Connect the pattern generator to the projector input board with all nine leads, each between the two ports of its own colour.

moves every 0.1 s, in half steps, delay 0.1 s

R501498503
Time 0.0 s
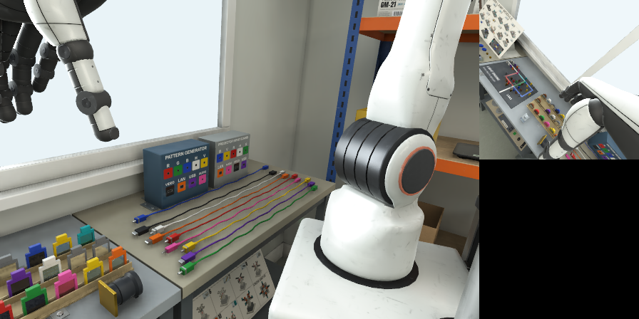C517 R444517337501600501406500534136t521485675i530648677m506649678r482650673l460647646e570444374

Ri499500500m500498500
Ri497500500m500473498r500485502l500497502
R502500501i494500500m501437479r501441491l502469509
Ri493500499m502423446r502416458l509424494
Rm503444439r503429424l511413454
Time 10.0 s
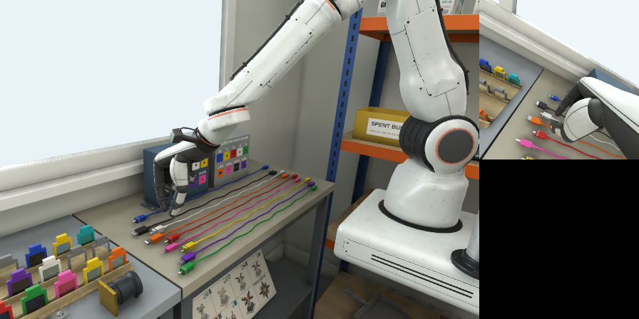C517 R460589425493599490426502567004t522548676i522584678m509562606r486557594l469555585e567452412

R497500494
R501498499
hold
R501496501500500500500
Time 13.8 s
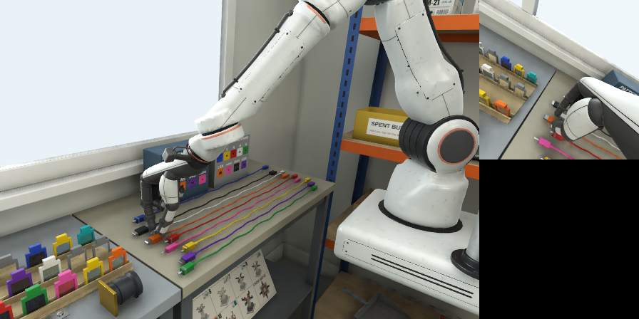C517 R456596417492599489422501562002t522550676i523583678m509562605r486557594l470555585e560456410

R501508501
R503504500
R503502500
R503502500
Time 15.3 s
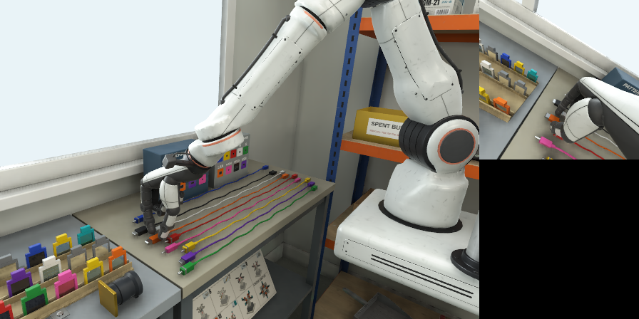C517 R456599417492599489422501562007t521547676i522587678m509562605r486557594l470555585e558457410

R504504499
R504506499
R504508499
R501506499
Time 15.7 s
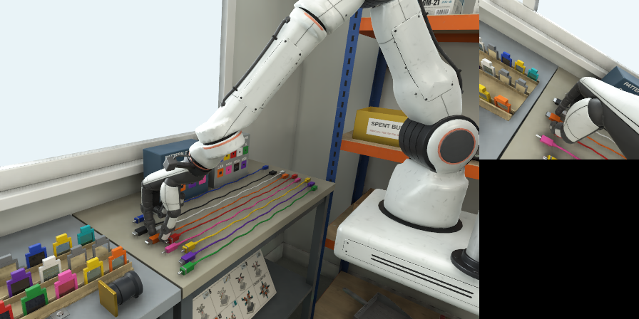C517 R457600416492599489422501562007t522547676i522588678m509562605r486557594l470555585e558457410

hold
hold
Rt499499501
hold
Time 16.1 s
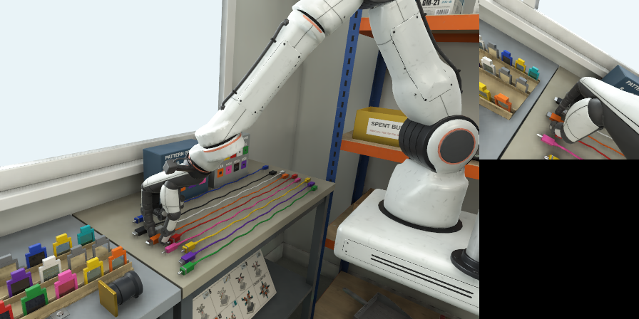C517 R456601416492599489422501562008t522546676i522588678m509562605r486557594l470555585e557458410

hold
hold
R503500500t500500499
R503502500
hold
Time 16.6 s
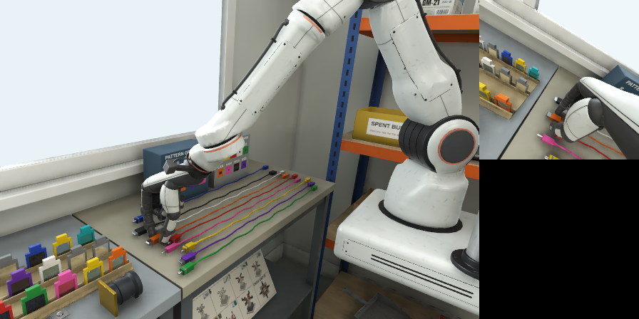C517 R457601416492599489422501562007t521546676i522588678m509562605r486557594l470555585e557458410

hold
hold
R501502501
R501504501
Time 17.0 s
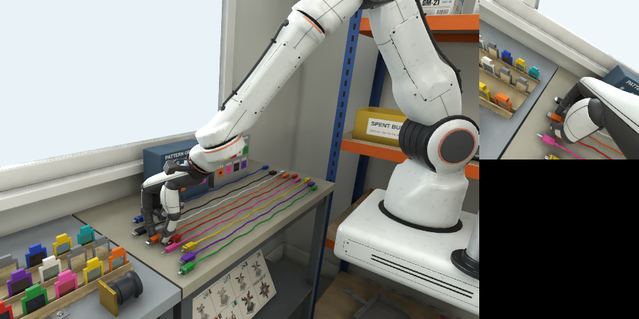C517 R456601416492599489422501562008t521546676i522588678m509562605r486557594l470555585e557458410

hold
R503504500t500500501
Rt500503499i500497499r500500499l500500499
Rt501508498i501491498m500499496r500500496l501500496
Rt501512497i502488497
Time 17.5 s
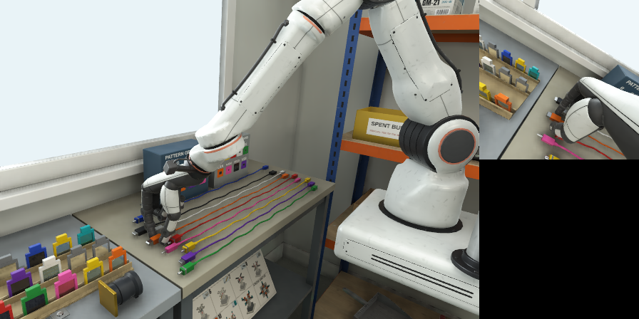C517 R457601416492599489422501562005t521547676i522584677m509562604r486557593l470555584e557458410

Rt500499501i500503501m500500501r500500501l500500501
Rt500497501i499506501
Ri499506501
Rt500496501i499504501
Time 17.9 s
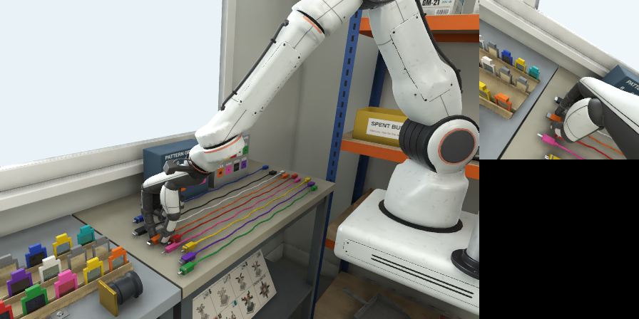C517 R457601416492599489422501562005t521548676i522586678m509562605r486557593l469555584e557458410

Rt500501501i500499501
Rt500503501i500496501
Rt500504500i500495500
Rt500506500i501493500
Rt500504499i501496499
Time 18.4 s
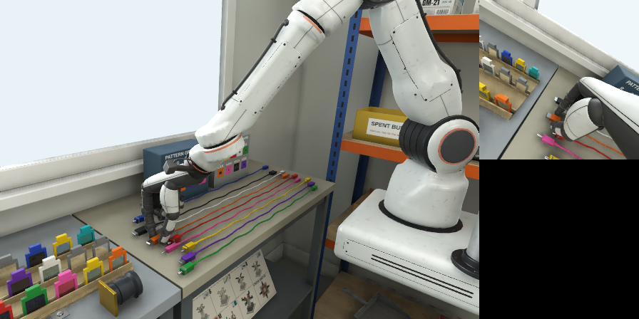C517 R456601416492599489422501562004t521548677i522584679m509562605r486557593l469555585e557458410

Rt501511497i502488496m500500498r500500499l501500499
Rt502520493i503480492m500499495r500500496l501501496
Rt503527490i505474490
Ri504476490m500500495r500500496l501501496
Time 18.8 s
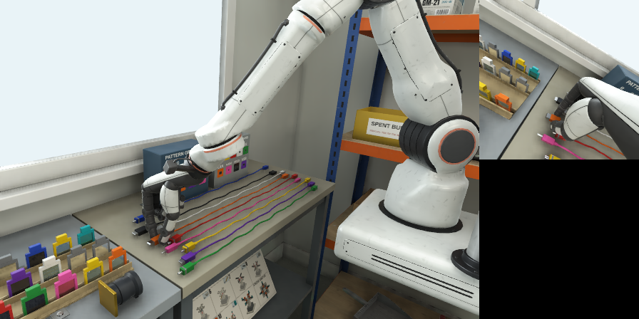C517 R457601416492599489422501562001t521549677i523581678m509562603r486557592l470556583e557458410

Ri504476490m500500495r500500496l501501497
Rr500500496l501501497
Rm500500496r500501496l500501497
Rm500500496r499501496l500501497
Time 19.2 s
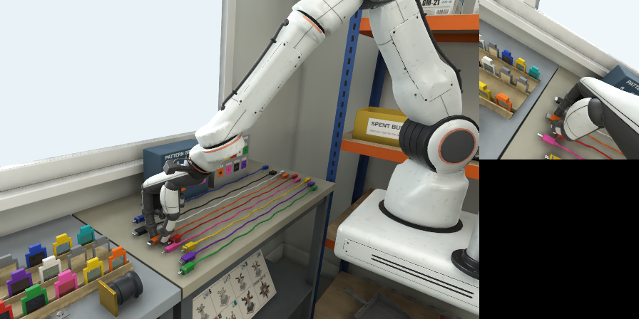C517 R457601416493599489422501562000t521550677i524581678m509562597r486557587l470557578e557458410

R501500501
R501486501m500500496r499501496l500501497
R503470503500502500500
R505454506500506500500m500501497r500502497l500501497
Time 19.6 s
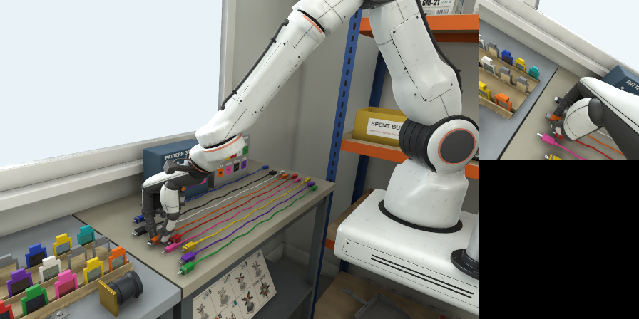C517 R457601416493599489422501562000t521550676i524581678m509562593r486558583l469558575e558458410

R510454510500512500500t503518494i501482493m500502498
R515466516499522501500t502512496i500489496m500502498r500502498
R520480522500532500500t503515495i501486495r499502499
R523486525500536500500t503518495i503483495
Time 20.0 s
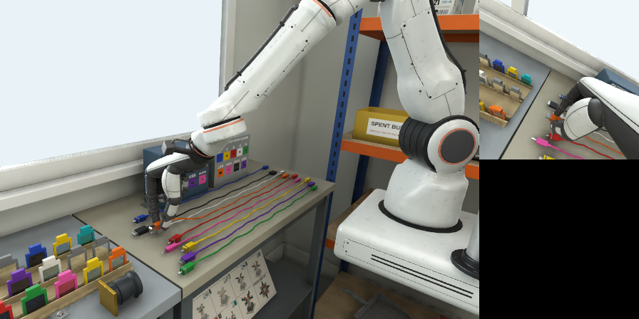C517 R459591419490599489431501572002t522550676i523582678m509564589r486560579l469559572e564454409

R523484525500536500500t503520494i503480493
R525484526500538500500t502522493i503478492
R523486528500538500500t503524491i504475490
R523488528501538499500t503525491i505474490
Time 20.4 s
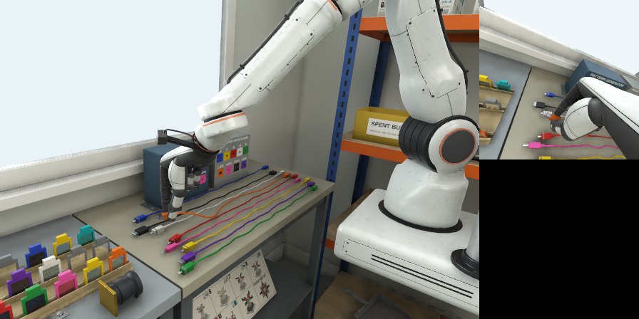C517 R463588424487599492451501587001t522551677i522582679m509564589r485561579l469559572e566453409

R523488528501538499500
R523488528500538500500
R523490528500536500500
R523492528500536500500
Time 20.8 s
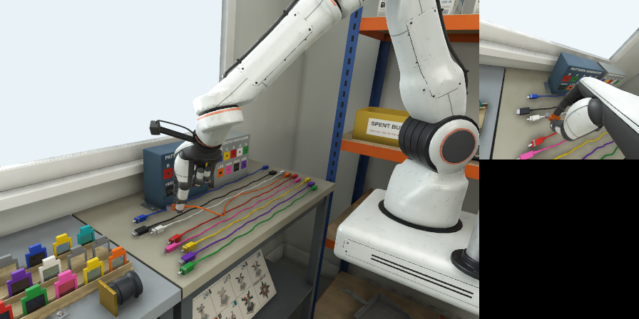C517 R467586431485599496478501598001t522551676i525582679m509564589r485561579l469559572e566453408

R523494528501538499500
R524496529501538499500
R524498532500538500500
R526500533500538500500
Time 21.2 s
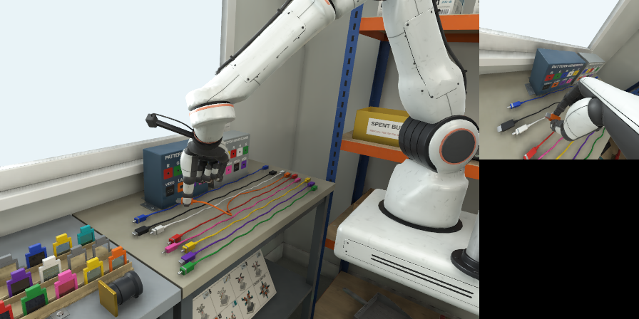C517 R472584437484599501507500600001t522551676i525582679m509564589r485561579l469559572e564454409

R524500532500538500500
R524502532500538500500
R524504532500538500500
R526504533500538500500
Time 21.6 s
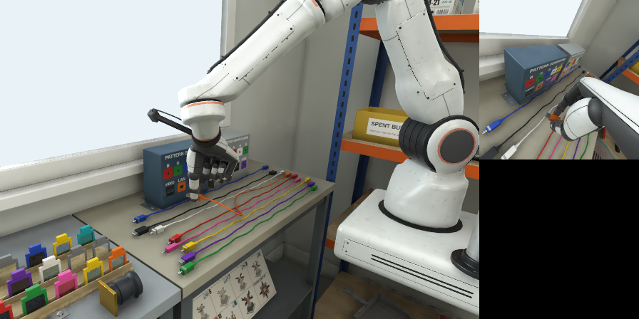C517 R477585444484599505535501594001t522551676i525582679m509564589r485561579l469559572e560456410

R524504532500536500500
R523504528499532499500
R518504522500526500500
R514502517501518499500
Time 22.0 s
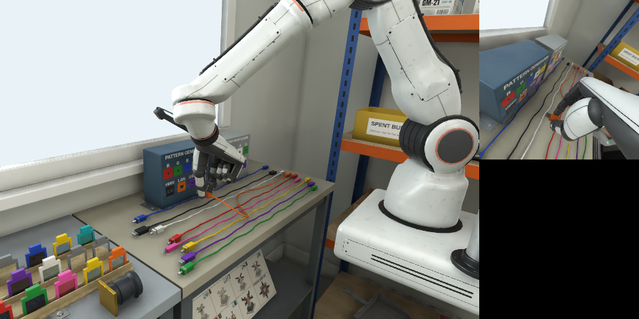C517 R482586451486599509560501580001t522551676i525582679m509564589r485561579l469559572e557458413

R510500510501512499500
R505498506t504521493i502477491
Rt503514496i500485494
Rt503511497i500487496
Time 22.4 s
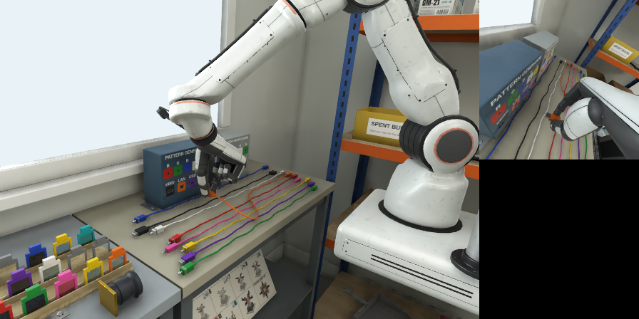C517 R484586454488599511568500574001t523551676i525582679m509564589r485561579l469559572e555459415

hold
Ri501488496
Rt501512497
R494500505
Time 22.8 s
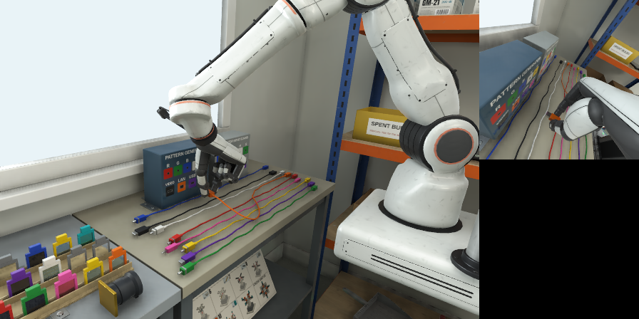C517 R484586454488599511567500574002t524550677i523582679m509564589r485561579l469559572e555459415

R487504512
R475506523
R465508530499498501500
R461508531
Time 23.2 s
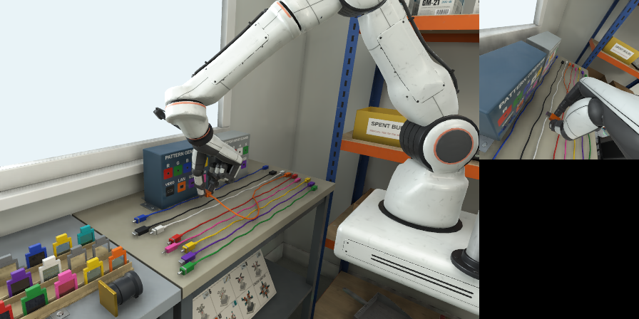C517 R480588457488599511567500574002t524550677i522582679m509564589r485561579l469559572e551463417

R464508528500498500500t500515495i502485495
R474504522t500518494i503483494
R484502515t500516495
R494498508t500513496i502486495
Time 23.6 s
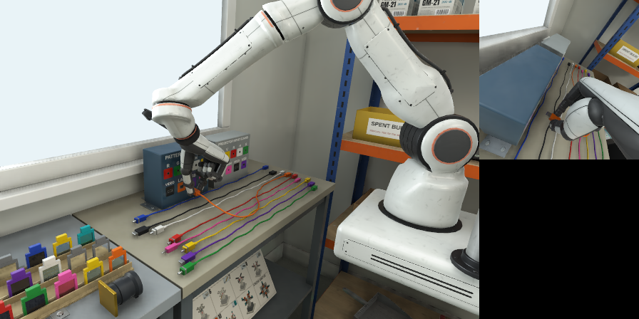C517 R473590462489599510567500575001t523550677i522582679m509564589r485561579l469559572e546467419

Rt500512497i502487496
hold
Rt500512496
R501500501
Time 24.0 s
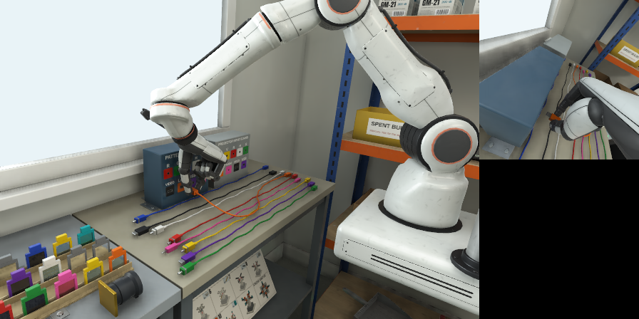C517 R471590463488599510566500575002t523550677i522582679m509564589r485561579l469559572e546467419

R491500505
R481500512
R481498515
R485498514
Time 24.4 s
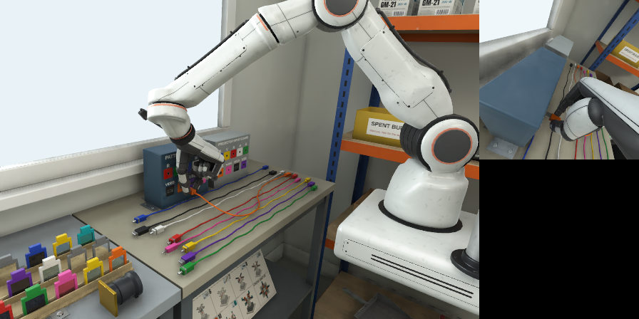C517 R469590465488599510566500575002t523550677i522582679m509564589r485561579l469559572e544469419

R490498510
R493498507
hold
Rt500513496i502486495
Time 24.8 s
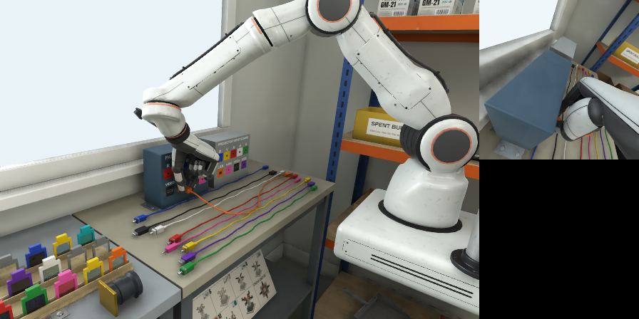C517 R466590467488599510567500575002t523550677i522582679m509564589r485561579l469559572e542471421

Rt501516495i503483494
Rt501518494i504481493
Rt501520493i504478492
Rt501523493i504476491
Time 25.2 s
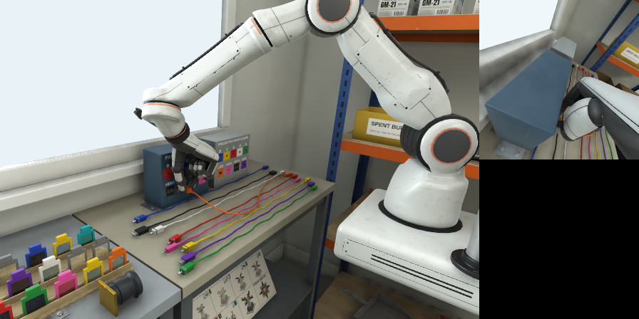C517 R466590467488599510567500575001t522551676i523582679m509564589r485561579l469559572e542471421

Rt502525491i504473489
R499496501
R497498503
R497498503
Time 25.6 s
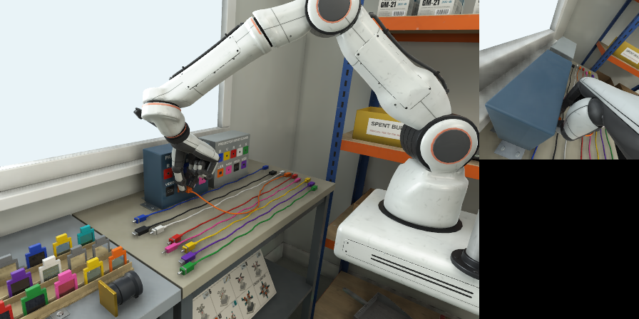C517 R466590467488599510567500575001t522551676i522582679m509564589r485561579l469559572e542471421

hold
hold
R497498503500500503500
R498498504501502504500
